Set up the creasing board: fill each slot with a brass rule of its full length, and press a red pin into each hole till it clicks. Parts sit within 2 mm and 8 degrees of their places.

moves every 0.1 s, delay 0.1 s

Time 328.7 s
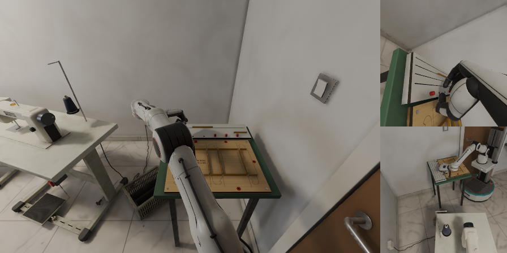C536 R483653443548586484561480576008t525545654i525588657m509562605r486557594l469555585e484579335 E477536

R504497498507512512500
R504497499507512511500
R503498499507512511500
R503499498507512511500
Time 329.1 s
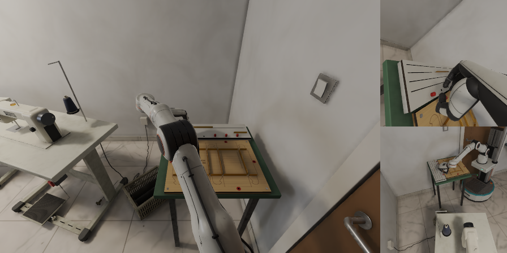C536 R483653443529595487577484561008t525545654i525588657m509562605r486557594l469555585e488577335 E477536

R504499498507512511500
R503502498507512512500
R503507498506511511500
R503510497506511510500
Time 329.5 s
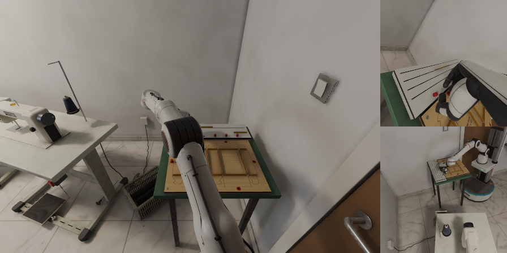C536 R483655442511599494589493545008t525545654i525588657m509562605r486557594l469555585e491573334 E477536

R503510498505510509500
R502508498504506506500
R502505499502503503500
R500501499
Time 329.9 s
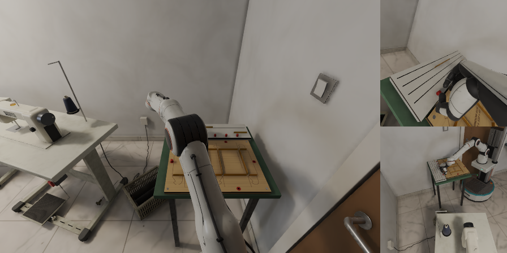C536 R483659442501600499594499535008t525545654i525588657m509562605r486557594l469555585e493571333 E477536

hold
R500499499500500500500
R501499499
R501501499
R501507500
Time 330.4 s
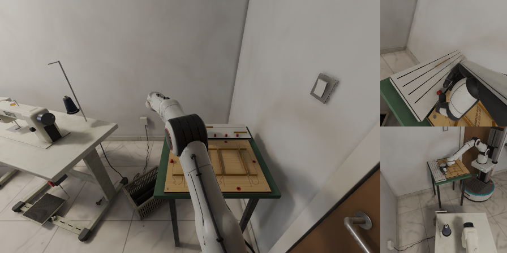C536 R483659442501600499594500534008t525545654i525588657m509562605r486557594l469555585e493571333 E477536

R501511500
R501511499
R501508499
R500505499
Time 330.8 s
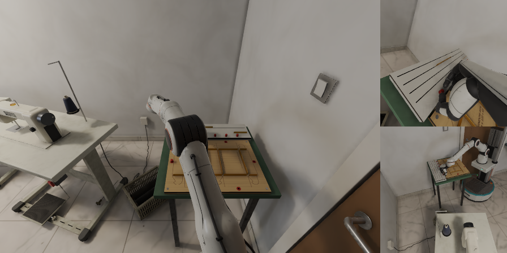C536 R484664442501600499594500534008t525545654i525588657m509562605r486557594l469555585e493573334 E477536

R500503500
hold
hold
hold
